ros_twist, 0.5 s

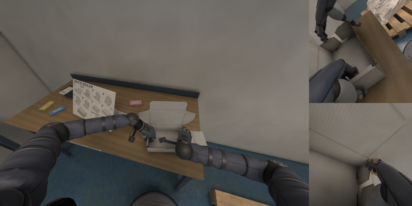R 446 -116 862, 12 -3 -99, 96 -26 12, 96, tips 15 -32 111, 21 124 112, 4 124 113, -12 125 109, -29 120 89. L 452 84 826, 0 12 -99, -5 99 12, 4, tips 16 -39 123, 21 -58 124, 4 -59 124, -13 -59 120, -27 -62 109. Base. Head 6 43. Camera 130 9 1480, 72 7 -69, 10 -100 0

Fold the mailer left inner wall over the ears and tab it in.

right_twist: {linear: {x: 0.000, y: 0.000, z: 0.000}, angular: {x: 0.00, y: 0.00, z: 0.00}}
right_gripper: {position: 0.096}
right_thumb: {thumb_x: 0.000, thumb_y: 0.000, thumb_z: 0.000}
right_index: {index_x: 0.000, index_y: 0.000, index_z: 0.000}
right_middle: {middle_x: 0.000, middle_y: 0.002, middle_z: 0.001}
right_ring: {ring_x: 0.000, ring_y: 0.000, ring_z: 0.000}
right_little: {little_x: 0.000, little_y: 0.000, little_z: 0.000}
left_twist: {linear: {x: 0.005, y: -0.003, z: 0.014}, angular: {x: -0.23, y: -0.01, z: 0.03}}
left_gripper: {position: 0.014}
left_thumb: {thumb_x: -0.005, thumb_y: 0.050, thumb_z: 0.017}
left_index: {index_x: 0.002, index_y: -0.028, index_z: 0.006}
left_middle: {middle_x: 0.000, middle_y: -0.014, middle_z: 0.001}
left_ring: {ring_x: -0.001, ring_y: -0.010, ring_z: 0.000}
left_little: {little_x: 0.001, little_y: -0.010, little_z: 0.000}
cmd_vel: {linear: {x: 0.000, y: 0.000}, angular: {z: 0.000}}
head: {pan: 0.00, tilt: 0.00}
